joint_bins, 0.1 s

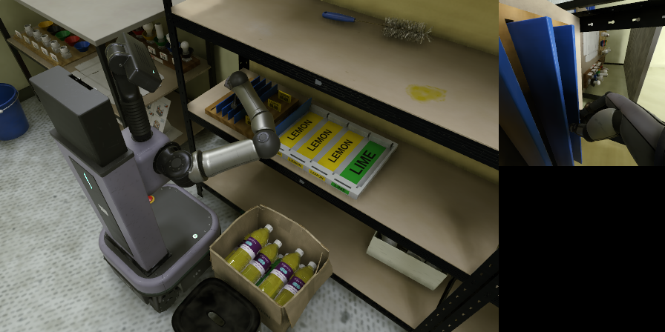R joints 113 47 86 109 94 47 144, 525 -3 653, 64 0 -77, 0 100 0, 1, tips 13 32 105, 18 45 106, 3 46 106, -11 38 102. Torso joints 297. Base. Camera -378 -817 1521, 52 43 -74, 64 -77 0

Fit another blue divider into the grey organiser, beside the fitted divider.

132 126 131 122 135 134 124 0 128 128 128 128 128 128 128 128 128 128 128 128 128 128 128 128
